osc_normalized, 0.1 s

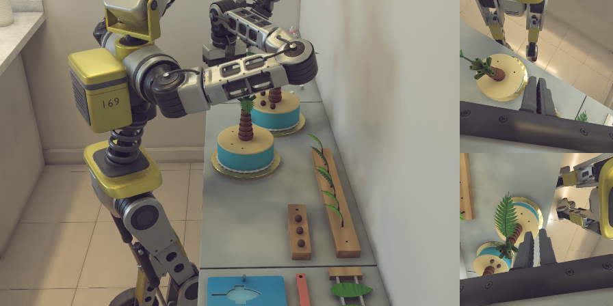R 261 -81 320, 0 0 -100, -100 9 0, 10. L 404 94 331, -53 9 -84, 17 99 0, 3. Base. Camera -409 -1335 1001, 40 74 -54, 87 -48 -1

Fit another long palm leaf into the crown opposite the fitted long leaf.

[0.000, 0.000, 0.000, 0.000, 0.000, 0.000, 0.81, -0.017, -0.054, -0.043, -0.004, 0.045, 0.239, 0.89, 0.000, 0.000, 0.000]
